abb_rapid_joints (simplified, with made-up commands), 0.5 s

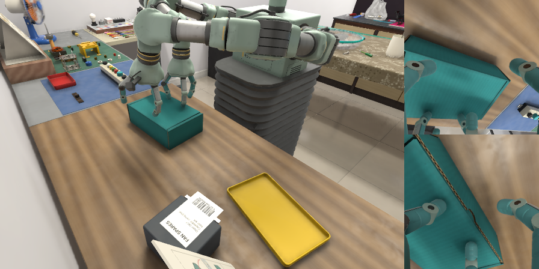R joints 112 20 -106 110 -104 88 112, 446 -45 93, 7 2 -100, -61 79 -3, 74, tips 0 -45 147, 39 22 147, -39 22 147. L joints 106 12 -100 65 -91 90 -3, 603 -7 149, 5 -30 -95, 89 -42 17, 101, tips 0 61 147, 50 -29 147, -49 -28 147. Torso joints 245. Base. Camera 874 622 512, -50 -63 -60, -79 62 1
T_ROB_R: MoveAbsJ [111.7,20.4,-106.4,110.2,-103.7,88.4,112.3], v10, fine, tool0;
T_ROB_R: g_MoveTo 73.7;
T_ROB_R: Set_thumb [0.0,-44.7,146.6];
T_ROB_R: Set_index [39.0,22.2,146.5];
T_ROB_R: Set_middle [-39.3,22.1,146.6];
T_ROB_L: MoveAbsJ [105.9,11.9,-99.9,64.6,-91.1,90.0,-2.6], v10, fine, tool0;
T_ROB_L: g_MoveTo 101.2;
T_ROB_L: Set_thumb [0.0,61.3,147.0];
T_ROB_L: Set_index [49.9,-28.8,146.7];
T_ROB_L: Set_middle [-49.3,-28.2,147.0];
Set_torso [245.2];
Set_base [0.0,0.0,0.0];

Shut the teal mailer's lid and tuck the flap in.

T_ROB_R: MoveAbsJ [112.1,20.4,-106.2,110.2,-103.3,88.8,112.0], v10, fine, tool0;
T_ROB_R: g_MoveTo 74.2;
T_ROB_R: Set_thumb [0.0,-45.0,147.0];
T_ROB_R: Set_index [39.3,22.2,146.6];
T_ROB_R: Set_middle [-38.8,22.4,146.8];
T_ROB_L: MoveAbsJ [109.7,13.5,-103.3,64.6,-91.7,96.4,6.2], v100, fine, tool0;
T_ROB_L: g_MoveTo 75.9;
T_ROB_L: Set_thumb [0.0,46.9,147.0];
T_ROB_L: Set_index [38.8,-22.6,146.7];
T_ROB_L: Set_middle [-39.9,-23.3,147.0];
